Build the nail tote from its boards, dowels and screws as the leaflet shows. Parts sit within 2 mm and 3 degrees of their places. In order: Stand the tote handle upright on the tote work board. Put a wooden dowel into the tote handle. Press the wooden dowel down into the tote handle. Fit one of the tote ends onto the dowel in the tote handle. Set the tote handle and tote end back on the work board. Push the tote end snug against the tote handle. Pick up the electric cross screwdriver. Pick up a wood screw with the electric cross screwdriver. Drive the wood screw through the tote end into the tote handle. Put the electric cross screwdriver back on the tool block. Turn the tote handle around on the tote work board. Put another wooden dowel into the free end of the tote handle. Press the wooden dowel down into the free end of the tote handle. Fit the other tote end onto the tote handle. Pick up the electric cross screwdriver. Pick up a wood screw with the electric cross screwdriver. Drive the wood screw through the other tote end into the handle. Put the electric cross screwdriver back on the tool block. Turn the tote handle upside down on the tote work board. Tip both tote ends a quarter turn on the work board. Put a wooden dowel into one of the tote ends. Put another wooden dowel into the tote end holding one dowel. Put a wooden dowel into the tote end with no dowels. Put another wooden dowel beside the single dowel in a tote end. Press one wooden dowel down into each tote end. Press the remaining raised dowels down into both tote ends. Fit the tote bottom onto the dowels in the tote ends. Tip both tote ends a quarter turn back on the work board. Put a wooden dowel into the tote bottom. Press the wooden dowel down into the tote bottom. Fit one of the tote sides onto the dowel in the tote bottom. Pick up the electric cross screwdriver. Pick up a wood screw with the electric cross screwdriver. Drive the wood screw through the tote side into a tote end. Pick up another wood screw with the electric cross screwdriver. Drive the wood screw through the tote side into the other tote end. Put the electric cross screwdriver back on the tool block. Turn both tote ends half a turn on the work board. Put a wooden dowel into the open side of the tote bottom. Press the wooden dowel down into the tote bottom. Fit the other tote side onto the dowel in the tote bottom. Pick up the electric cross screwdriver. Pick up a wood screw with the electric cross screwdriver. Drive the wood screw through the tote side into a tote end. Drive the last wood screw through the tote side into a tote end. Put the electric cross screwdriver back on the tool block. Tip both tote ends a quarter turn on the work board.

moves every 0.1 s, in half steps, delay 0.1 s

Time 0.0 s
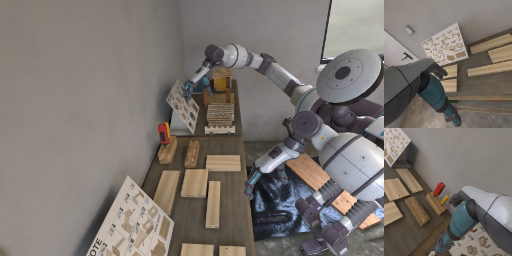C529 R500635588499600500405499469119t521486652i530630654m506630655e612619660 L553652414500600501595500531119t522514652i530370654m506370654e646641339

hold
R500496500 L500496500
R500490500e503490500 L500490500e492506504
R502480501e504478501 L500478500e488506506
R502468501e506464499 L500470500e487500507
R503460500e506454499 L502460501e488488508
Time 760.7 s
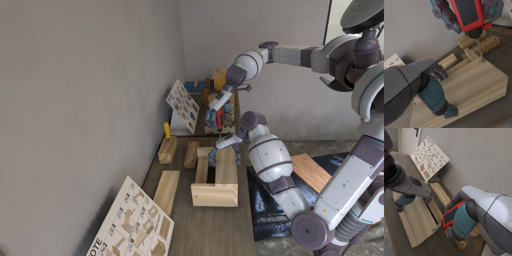C529 R522648523499600500410499456034t507529651i531579653m507589655e609594632 L525681487499600498599501490088t521496653i530388655m506387654e586681390

hold
hold
Lt503456495
hold
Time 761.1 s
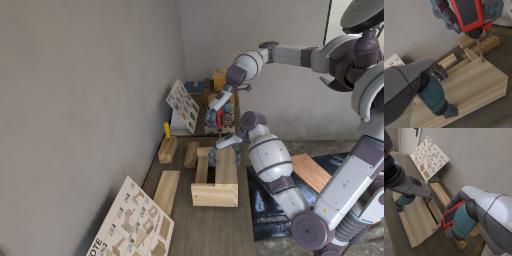C529 R522648523499600500410499456034t507529651i531579653m507589655e609594632 L525681487499600498599501490088t521496653i530388655m506387654e586681390

hold
hold
hold
hold
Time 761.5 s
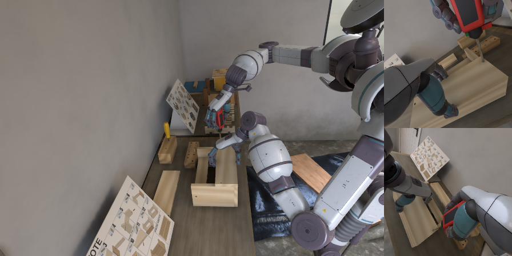C529 R522648523499600500410499456034t506529651i531579653m507589655e609594632 L525681487499600498599501490088t521496653i530388655m506387654e586681390

hold
hold
hold
hold
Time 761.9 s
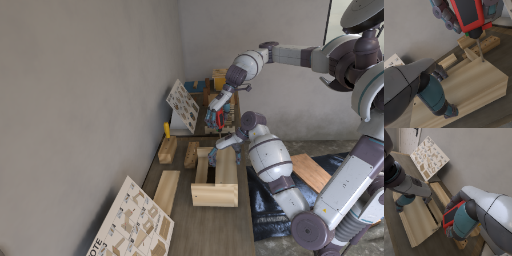C529 R522648523499600500410499456034t507529651i531579653m507589655e609594632 L525681487499600498599501490088t521496653i530388655m506387654e586681390

hold
hold
R499520504
R500514503
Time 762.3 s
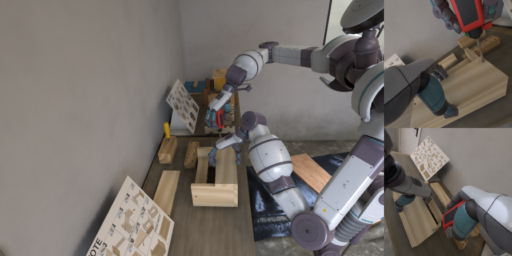C529 R522648523499600500410499456034t506529651i531579653m507589655e609594632 L525681487499600498599501490088t521496653i530388655m506387654e586681390

R500502503
R501488498
R510478485t514541487i498477492m500483494
R521472468
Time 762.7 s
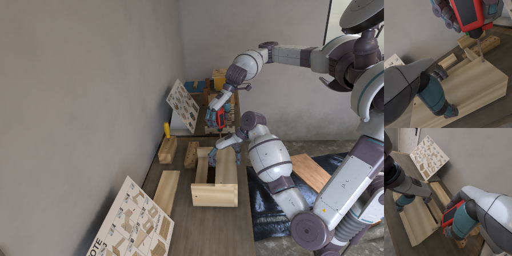C529 R522647524500600501410500457035t513528652i531581654m506587655e609593632 L525681487499600498599501490088t521496653i530388655m506387654e586681390

R525476459t507542486i499475491
R522482464
R512494479
Rt507541486
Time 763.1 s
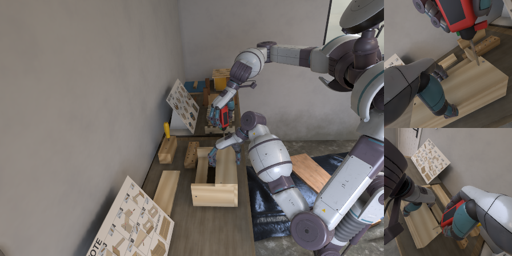C529 R527642517499600501409500458035t514528652i531581654m507586655e605592630 L525681487499600498599501490088t521496653i530388655m506387654e586681390

hold
R502502501
Rt506541487i498476491
L500498500
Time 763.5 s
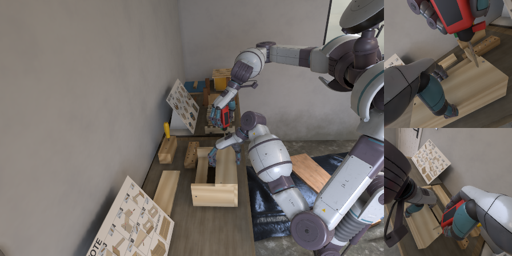C529 R527642516499600501409500458035t513528652i532581654m507587655e604592630 L525681487499600498599501490088t521496653i530388655m506387654e586681390

Lt504456495
hold
Rt506541487
hold
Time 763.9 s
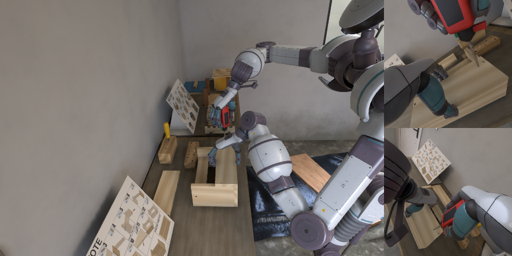C529 R527642516499600501409500458035t511528652i531581654m507587655e604592630 L525681487499600498599501490088t521496653i530388655m506387654e586681390

hold
hold
hold
Lt503468499i500520500m500511500
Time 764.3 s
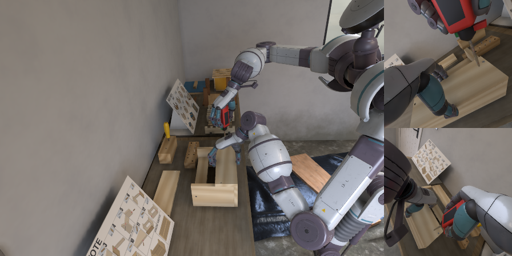C529 R527642516499600501409500458035t509528652i531580654m507588655e605592630 L525681487499600498599501490088t521496653i530388655m506387654e586681390

Lt501491501i500506501m500503500
Lt500501500i500499500m500499500
Rt507540487
Li500499500m500499500
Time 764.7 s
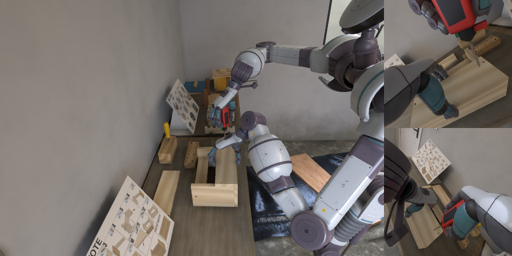C529 R527642516500600501409500458035t509528652i531580654m507588655e605592630 L525681487499600498599501490091t521498653i530387655m506387655e586681390

Lt500499500i500499500m500499500
Lt500502500i500497500m500496500
Lt500507500i500493500m500492500
Lt500511500i500490500m500490500
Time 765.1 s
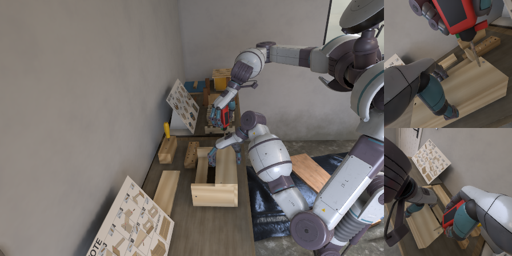C529 R527642516500600501409500458035t507529651i531579654m507588655e605592630 L525680487499600498599501490094t521500653i530385655m506385655e586681390

Lm500492500
Lt500504500m500496500
hold
R497498503
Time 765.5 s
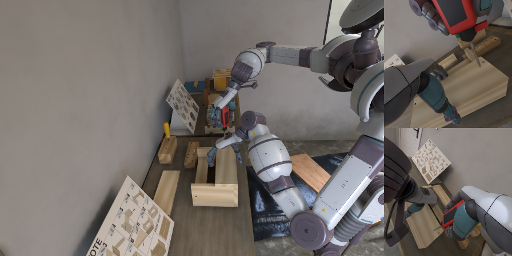C529 R527643516500600501409500458035t507529651i531579654m507588655e605592630 L525680487499600498599501490115t521510653i530375655m506374655e586681390

R488494511500504500500 L500492500
R474492526500508500500 L500480497
R454496545502512501500 L498456493500502500500
R437506562502516501500 L500440484500506500500
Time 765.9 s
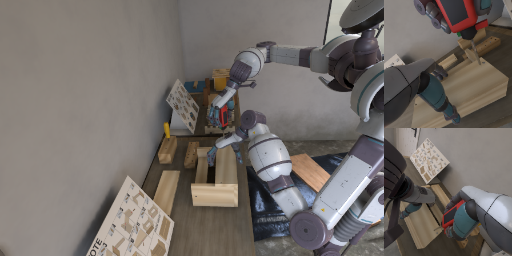C529 R525642518500600501408500460035t507529651i531579654m507588655e605592630 L525679487499600498600501490114t521510653i530375655m506374655e585681391

R428522570502520501500 L500434462500516500500
R423532574502522501500e504508501 L502438437498524499500
R423540574502522501500e500508500 L502446412500532497500
R423538574503522503500e497510497 L502448399501538498500
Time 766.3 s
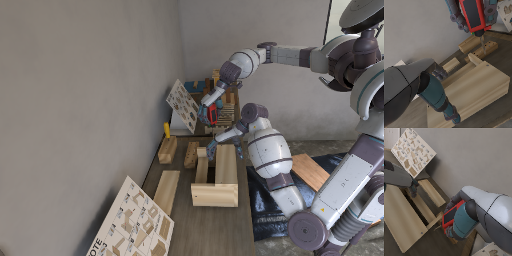C529 R512646532500600501404500472034t507529651i531579654m507588655e607594631 L525667481499600498598501481114t521510653i530375655m506374655e581676385

R424542575504522501500e494516495 L502454392501542498500
R425540574503522503500e489514491 L502452392501542498500
R429542569503520503500e486514492 L502458392500540497500
R440548559502518501500e486518492 L502468392500540497500
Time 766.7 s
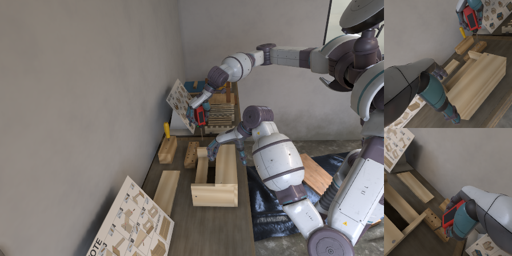C529 R496653547500600503401500486034t507529651i531579654m507588655e605596630 L525656460498600499589501455114t521510653i530375655m506374655e586667362

R456546542502512501500e489518491 L502480389501542496500
R474542526502508504500e495518493 L500490385503542497500
R490534510e497514497 L503500382503540497500
R499524502e498510499 L503506382501540498500
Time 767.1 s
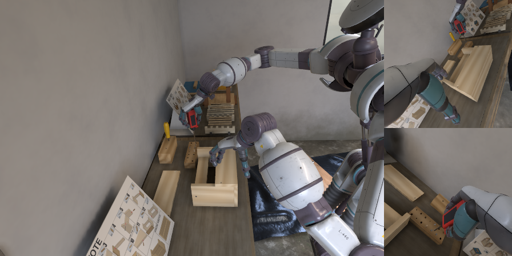C529 R486663557500600503400500496034t507529651i531579654m507588655e603599628 L526651438499600499572500431114t521510653i530375655m506374655e598656339

R500506500 L501506388500538497500
R500500500 L500504398500536497500e558456447
L501506422501528496500
L500506449500518497500
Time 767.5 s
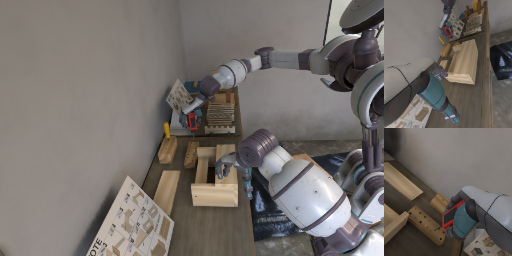C529 R486666557499600504400499496034t507529651i531579654m507588655e603600628 L526652416499600500552500414114t521510653i530375655m506374655e612646324

R500498500501500498500 L499504473
L499502492498502499500
hold
hold
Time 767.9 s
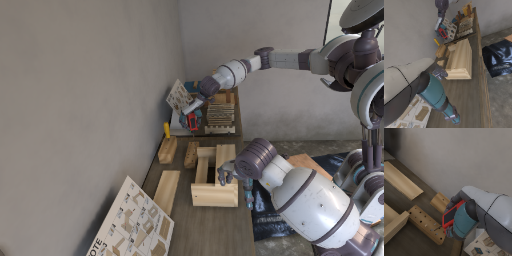C529 R486666557499600504400499496034t507529651i531579654m507588655e603600628 L526653409500600500544500410114t521510653i530375655m506374655e616644321

hold
L501500498
hold
R501496498 L503500497
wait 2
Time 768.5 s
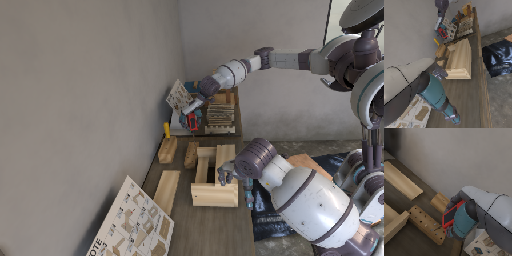C529 R486666557499600504400500496034t507529651i531579654m507588655e603600628 L526653409500600500544500410114t521510653i530375655m506374655e616643321

hold
R500500500497500500500
R500502500
R500504500497500500500
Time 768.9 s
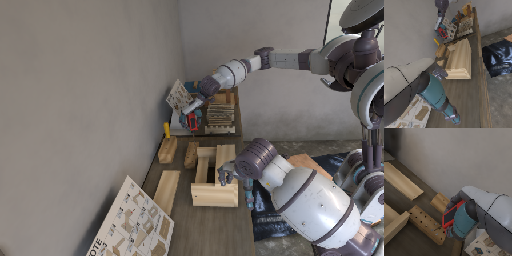C529 R486666557499600503400499496034t507529651i531579654m507588655e603600628 L526653409500600500544500410114t521510653i530375655m506374655e616643321

R500504500496500502500 L500500500
R500504500496500502500
R500504500
hold
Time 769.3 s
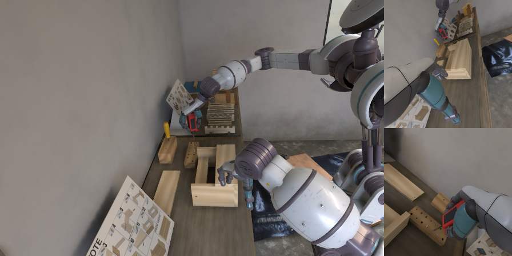C529 R486668557498600501400498496034t507529651i531579654m507588655e604601628 L526653409500600500544500410114t521510653i530375655m506374655e616643321

hold
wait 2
R500500500
R500502497
R500504497
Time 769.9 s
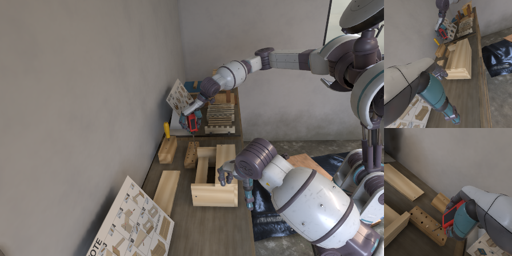C529 R486668557498600501400498496034t507529651i531579654m507588655e604602628 L526653409500600500544500410114t521510653i530375655m506374655e616643321

R500504497
R500504500
R500504500
hold
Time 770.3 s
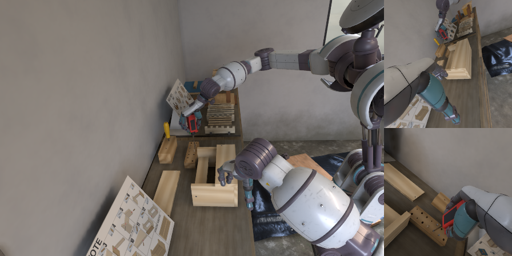C529 R486669556498600501400498496034t507529651i531579654m507588655e604602628 L526653409500600500544500410114t521510653i530375655m506374655e616643321

hold
R500504500
hold
hold
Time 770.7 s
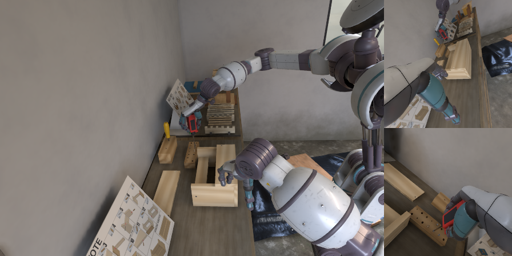C529 R486669556498600501400498496034t506529651i531579654m507588655e604602628 L527653409500600500544500410114t521510653i530375655m506374655e616643321

hold
hold
hold
Rt511540488m500483495 L500500500
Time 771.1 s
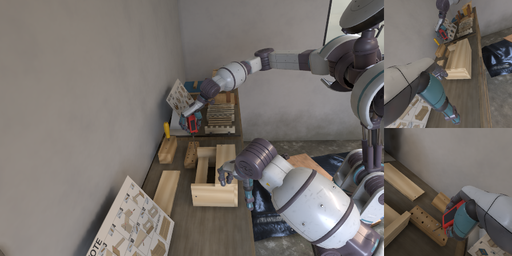C529 R486670556498600501400498496034t506529651i531579654m507588655e604602628 L526653409500600500544500410114t521510653i530375655m506374655e616643321

hold
hold
hold
hold
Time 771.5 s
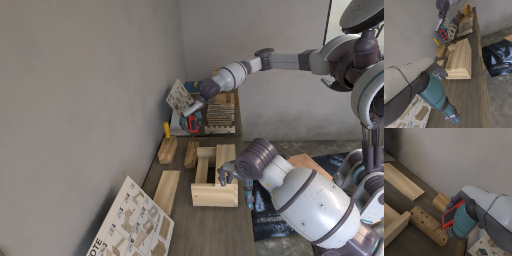C529 R486670556498600501400498496034t507529651i531579654m507588655e604602628 L527653409500600500544500410114t521510653i530375655m506374655e616643321

hold
hold
hold
R500494500
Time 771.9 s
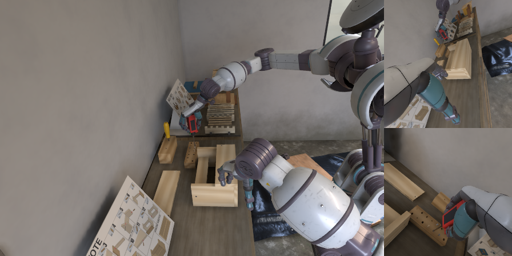C529 R486670556498600501400498496034t507529651i531579654m507588655e604602628 L526653409500600500544500410114t521510653i530375655m506374655e616643321

R500488500
R500476500
R500464500
R501450498
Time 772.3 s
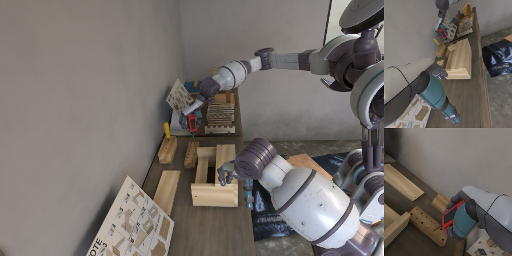C529 R486667556498600501400498496034t507529651i531579654m507588656e604602628 L526653409500600500544500410114t521510653i530375655m506374655e616643321

R502440494500498500500
R506432479498496499500
R511428460498492499500e488472498
R520430437500486500500e482472493
